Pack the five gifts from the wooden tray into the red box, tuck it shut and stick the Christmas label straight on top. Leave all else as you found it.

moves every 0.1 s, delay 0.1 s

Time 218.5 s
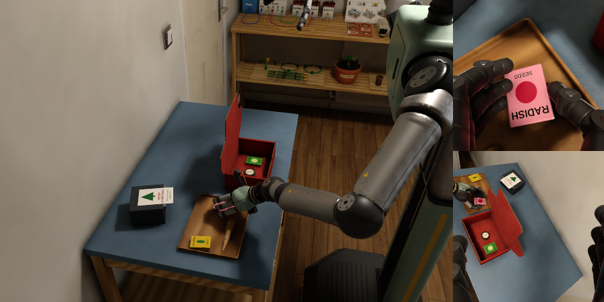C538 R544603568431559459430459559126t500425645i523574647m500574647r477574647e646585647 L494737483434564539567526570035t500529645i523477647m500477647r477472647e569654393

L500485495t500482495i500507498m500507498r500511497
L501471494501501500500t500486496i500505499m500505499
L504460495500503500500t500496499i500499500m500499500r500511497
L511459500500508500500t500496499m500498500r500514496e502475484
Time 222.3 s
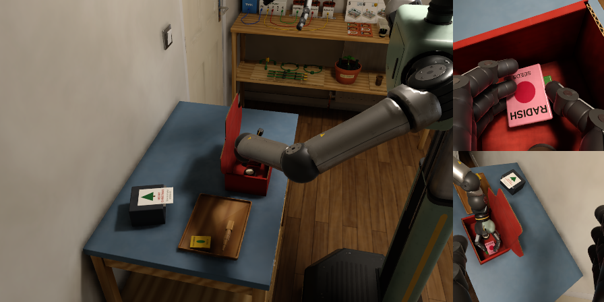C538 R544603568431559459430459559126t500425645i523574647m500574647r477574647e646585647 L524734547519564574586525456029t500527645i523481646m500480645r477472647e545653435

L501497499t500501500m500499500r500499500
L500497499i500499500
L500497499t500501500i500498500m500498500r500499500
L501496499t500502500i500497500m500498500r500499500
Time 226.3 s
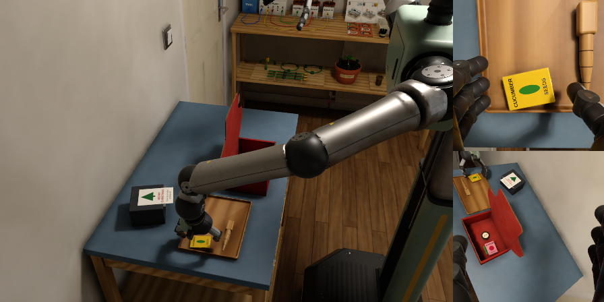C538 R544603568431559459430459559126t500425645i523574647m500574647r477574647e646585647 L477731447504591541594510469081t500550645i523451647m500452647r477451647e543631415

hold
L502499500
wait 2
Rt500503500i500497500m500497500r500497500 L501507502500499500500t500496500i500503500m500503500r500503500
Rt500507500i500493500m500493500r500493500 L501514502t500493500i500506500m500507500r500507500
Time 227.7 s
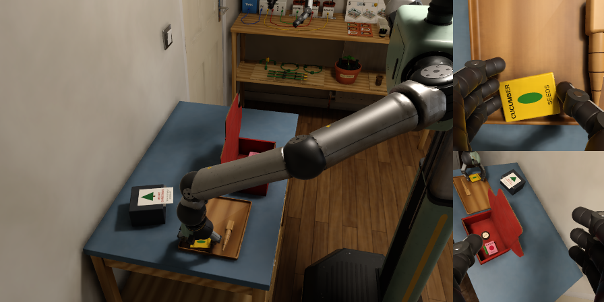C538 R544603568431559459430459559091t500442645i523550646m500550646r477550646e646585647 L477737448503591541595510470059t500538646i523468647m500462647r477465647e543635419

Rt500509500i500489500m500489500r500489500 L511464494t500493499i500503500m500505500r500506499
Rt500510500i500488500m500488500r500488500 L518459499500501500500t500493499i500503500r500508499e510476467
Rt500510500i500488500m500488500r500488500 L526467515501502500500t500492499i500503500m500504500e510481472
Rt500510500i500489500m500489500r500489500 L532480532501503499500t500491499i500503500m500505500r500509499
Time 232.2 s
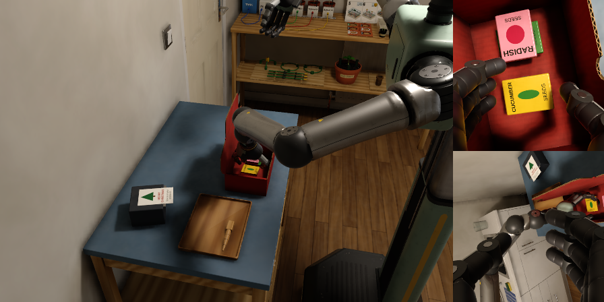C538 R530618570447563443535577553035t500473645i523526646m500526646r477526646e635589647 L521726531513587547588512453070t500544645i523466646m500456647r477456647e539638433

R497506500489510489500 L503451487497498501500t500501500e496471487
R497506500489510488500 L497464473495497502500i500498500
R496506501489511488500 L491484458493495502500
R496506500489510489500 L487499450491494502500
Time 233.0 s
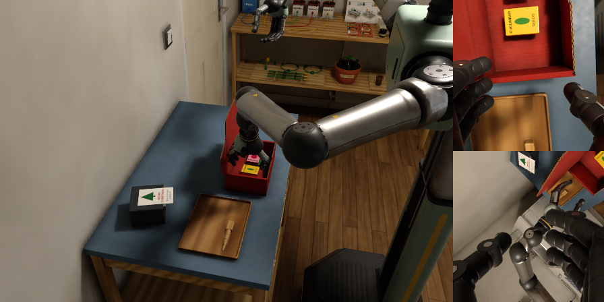C538 R526624571451562438572568511035t500473645i523526646m500526646r477526646e632592647 L515708503503595532592510462075t500547645i523455647m500455646r477455646e542624415

R497507502489510488500 L484515449490493504500
R497506501490510488500 L484518451490494503500
R497507501490510487500 L484520452490494503500
R497507502490510487500e495500499 L485521454491494503500e504501493
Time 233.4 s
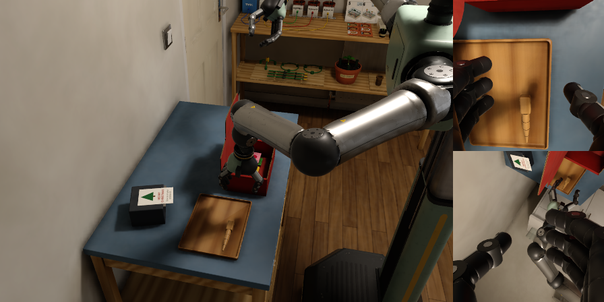C538 R525627572453561436584553489035t500473645i523526646m500526646r477526646e630594647 L508715480496598518595509471075t500547645i523455647m500455646r477455646e545624407

R497508502490511488500 L485522457491494504500
R499505501492508491500 L486521467493495504500
L490520485496497502500
R501500500499501499500 L493515496498499501500
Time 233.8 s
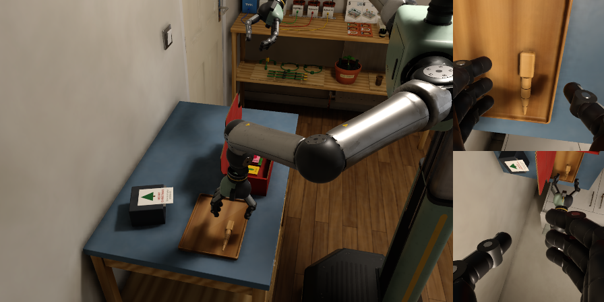C538 R523630573455560434589535470035t500473645i523526646m500526646r477526646e630595647 L501725462491599505597510478075t500547645i523455647m500455646r477455646e547625404

hold
hold
L501499500
hold
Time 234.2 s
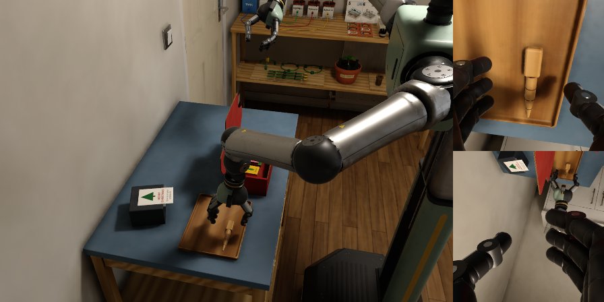C538 R523631573455560434589533469035t500473645i523526646m500526646r477526646e629595647 L499729461490599503597510478075t500547645i523455647m500455646r477455646e547627406

hold
hold
R502499501
hold
hold
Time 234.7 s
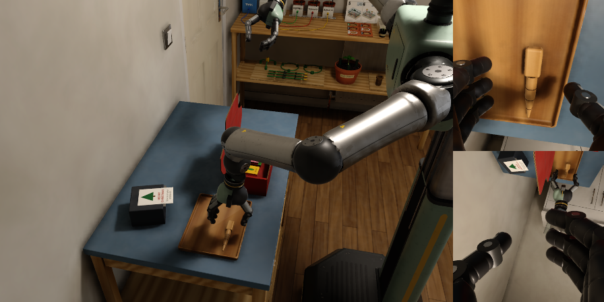C538 R523631573455560434589534469035t500473645i523526646m500526646r477526646e630595647 L499729461490599503597511479075t500547645i523455647m500455646r477455646e547627406

hold
hold
R499503500496504495500 L502501500t500497500i500504500m500504500r500504500
R498507501492508489500 L502503500t500493500i500507500m500507500r500507500
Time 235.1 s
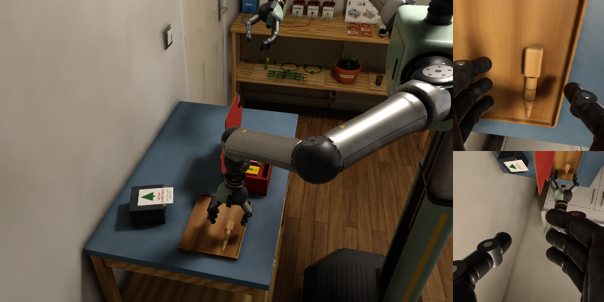C538 R523631573455560434589533468035t500473645i523526646m500526646r477526646e630595647 L499729461490599503597511479075t500547645i523455647m500455646r477455646e547627406

R497509502490510487500 L502504501t500490500i500510500m500510500r500510500
R497508502490510487500 L501503500t500488500i500511500m500511500r500511500
R498508502490510487500 L502503500t500488500i500512500m500512500r500512500
R498508502490510487500 L502504500t500488500i500512500m500512500r500512500
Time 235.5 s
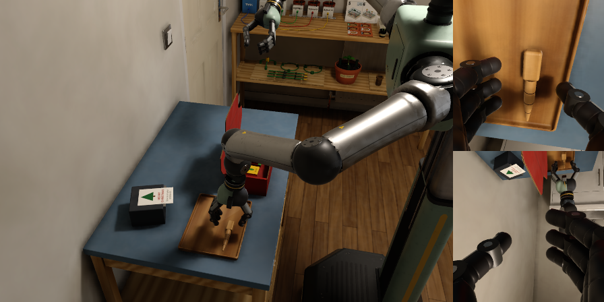C538 R521635574457559432587509452035t500473645i523526646m500526646r477526646e628597647 L499731461490599503597511479054t500537645i523466647m500466646r477466646e546628407

R498508502490510487500 L502508500t500488500i500512500m500512500r500512500
R498508502491510487500 L501512499t500488500i500512500m500512500r500511500
R498509503491510487500 L501514499t500488500i500511500m500511500r500511500
R498509502490510487500 L501513500t500496499i500501500m500501500r500501500
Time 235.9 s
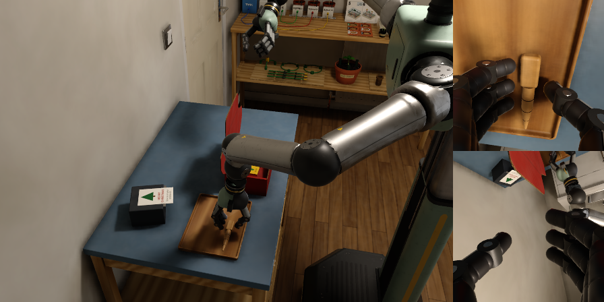C538 R520639576458558430578484440035t500473645i523526646m500526646r477526646e627600648 L500735461490599503597511478026t500524645i523480647m500480647r477480646e546630407

R498509502490510487500 L501507500t500493498i500503499m500503499r500503499
R499509503491510487500 Lt500499500i500501500m500501500r500502500
R499508502491510487500e496501499 Lt500498500m500501500r500501500
R499509502490510486500 L501498500t500495498i500503499m500503499r500502499
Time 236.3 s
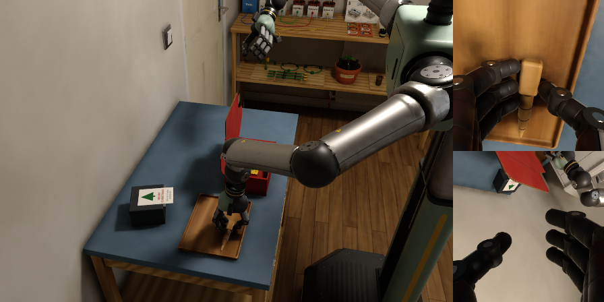C538 R519643577458556428563461433035t500473645i523526646m500526646r477526646e626602648 L500738461490599503597511479020t500519645i523483647m500482647r477483646e546632408

R499509502491509486500 L502489504t500490496i500505498m500505498r500503498
R499510503491509487500 L504479510t500490496m500506498r500504499
R498510503491510487500 L508471521i500505499m500507498e493486508
R499510503491510487500 L512467531
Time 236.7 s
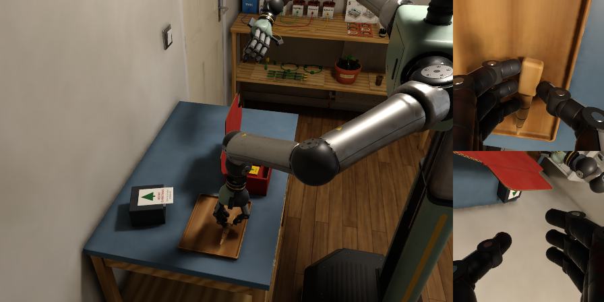C538 R518648578460555427542440432035t500473645i523526646m500526646r477526646e625604648 L501732465490599503597511479018t500517644i523484646m500482646r477486645e546630408

R500510503491509486500 L516467539499500501500
R500510504491509486500 L519472541t500495499i500504499r500502500
R499510502491510487500 L519475544500500501500t500496500m500502500r500502500e486486531
R499508501493508489500 L515481537t500507503i500498501m500496502r500497501e488482527
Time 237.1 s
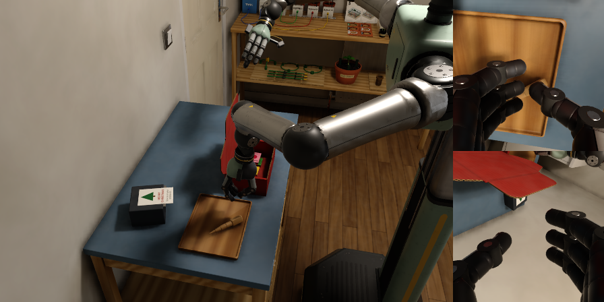C538 R517653580460553425518424437035t500473645i523526646m500526646r477526646e624607648 L508719482489599502597511479003t500509641i523489645m500488645r477488645e542625416

R501503501 L508491516t500507504m500497502r500497502
L503498502i500497501
R501499497500500500500 Li500498501
hold
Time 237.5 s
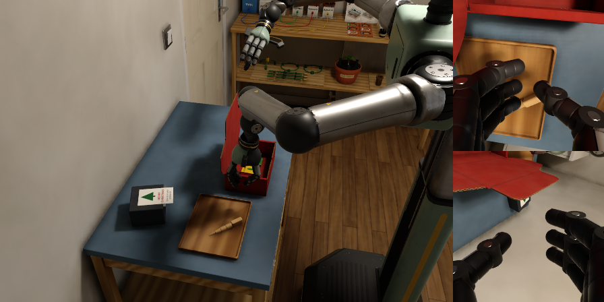C538 R517654580461553425509421440035t500473645i523526646m500526646r477526646e624608648 L510716490489599502597512479012t500515645i523487646m500486646r477485647e538620423

Lt500501500
hold
L501500498500501500500t500502500i500498500m500498500r500499500
L499501494500504500500t500506500i500495500m500495500r500495500
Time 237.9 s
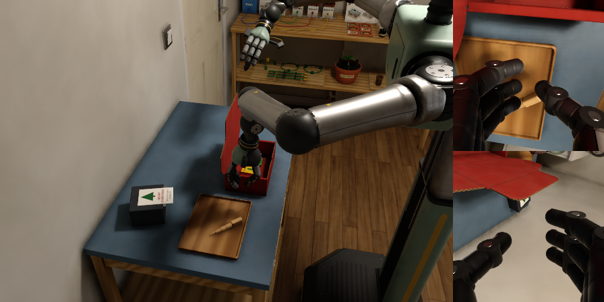C538 R517654580461553425509420440035t500473645i523526646m500526646r477526646e624608648 L510716490489599503597512478013t500516645i523486647m500486647r477485647e538621423

L498503490499508500500t500509500i500491500m500492500r500492500
L496505485498512500500t500511500i500489500m500490500r500489500
L495506482498515500500t500512500i500488500m500488500r500488500
L494507480498517500500t500511500i500489500m500489500r500489500
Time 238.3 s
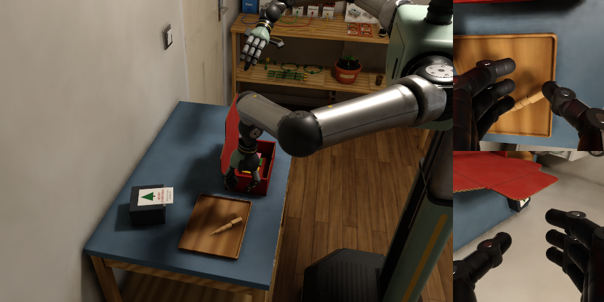C538 R517654580461553425509420440035t500473645i523526646m500526646r477526646e624608648 L509718485489599502593511464030t500525645i523476647m500477647r477477647e539621420

L495509481498518500500
L495510481499517500500
L495510481498517500500
L495510482498517500500
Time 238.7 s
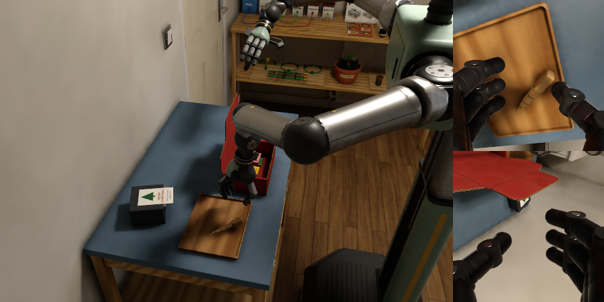C538 R517654580461553425509420440035t500473645i523526646m500526646r477526646e624608648 L506722477489599503580510441048t500534645i523467647m500468647r477468647e541621415

L494511483498518500500e502498495
L495512483498517499500
L496510485499515500500
L498508489499511500500
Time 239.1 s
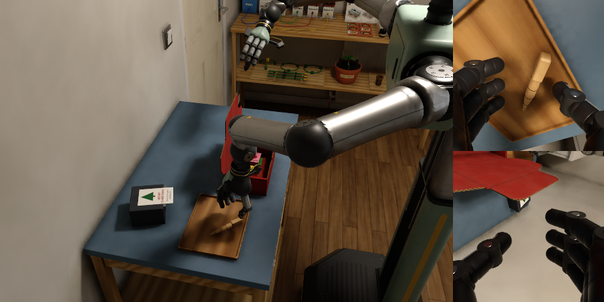C538 R517654580461553425509420440035t500473645i523526646m500526646r477526646e624608648 L503727469490599502562508422049t500534645i523467647m500468647r477467647e543621412

L499505492499507500500
hold
L500500499500501500500
hold
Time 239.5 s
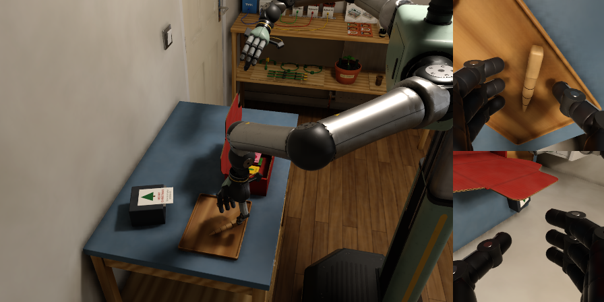C538 R517654580461553425509421440035t500473645i523526646m500526646r477526646e624608648 L503729467490599503555508417049t500534645i523467647m500468647r477467647e543622411

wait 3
L501499499
L501499498
hold
hold
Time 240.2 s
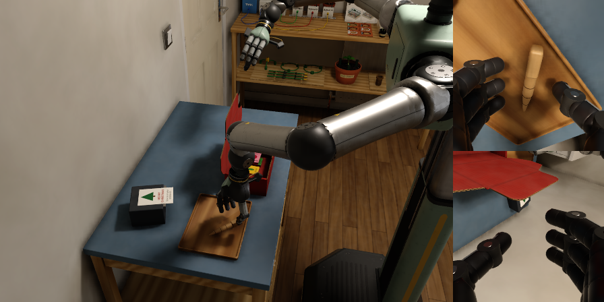C538 R517654580461553425509420440035t500473645i523526646m500526646r477526646e624608648 L503729467490599502555508417049t500534645i523467647m500468647r477467647e543622411

L501506499500505500500t500499500i500501500m500501500r500502500
L502513499499508500500t500495500i500505500m500504500r500505500
L502515499499506500500t500492500i500508500m500508500r500508500
L501515499t500489500i500510500m500510500r500510500
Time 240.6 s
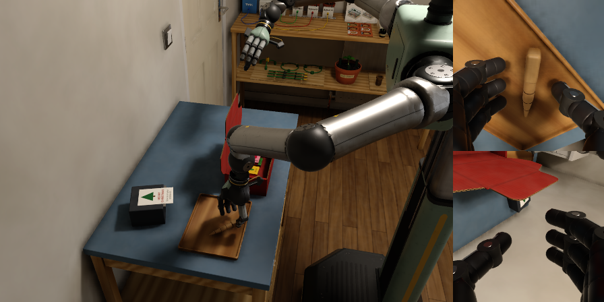C538 R517654580461553425509421440035t500473645i523526646m500526646r477526646e624608648 L503733466490599502549507413045t500532645i523470647m500470647r477470647e543623411

L502515499t500488500i500511500m500511500r500511500
L502512500t500488500i500512500m500512500r500512500
L501507499m500508500r500505500
Lt500495498i500503499m500502499r500503499
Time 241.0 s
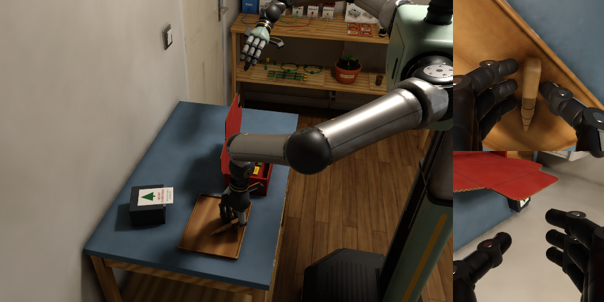C538 R517654580461553425509421440035t500473645i523526646m500526646r477526646e624608648 L503739466490600502548507412019t500519645i523483647m500483647r477483647e543626413

Lt500491497i500504498m500504498r500506498
L501498499t500488496i500506498m500506498r500508498
L500489497t500490496
L500477495t500491497
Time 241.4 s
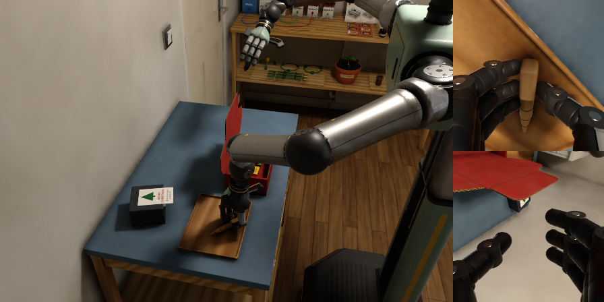C538 R517654580461553425509420440035t500473645i523526646m500526646r477526646e624608648 L503739466490600502548507412012t500515644i523485646m500485646r477486647e543627413

L501465496500499501500i500506498e501481492
L503459502501496501500e500479495
L508465519501491500500e496484505
L512474536502487500500
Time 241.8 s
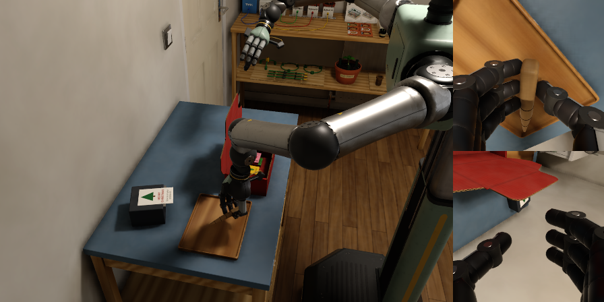C538 R517654580461553425509421440035t500473645i523526646m500526646r477526646e624608648 L503724466489599503552508415012t500515644i523486646m500486646r477486647e544619409

L515482546501485500500
L515484548502485501500
L516487549502485501500
L517488548502484500500e488499542
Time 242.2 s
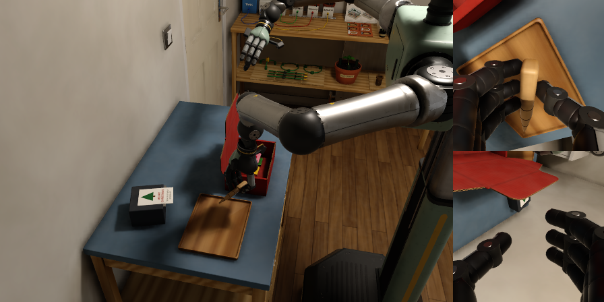C538 R516654580461553425509420440035t500473645i523526646m500526646r477526646e624608648 L509716487488599503569510428012t500515644i523486646m500486646r477486647e540618419

L517490549502484500500e489490546
L516493548503484501500e492492545
R501503500498502497500 L517495548503484501500e495501545
R501505501496504494500 L517496550503484501500e497504548
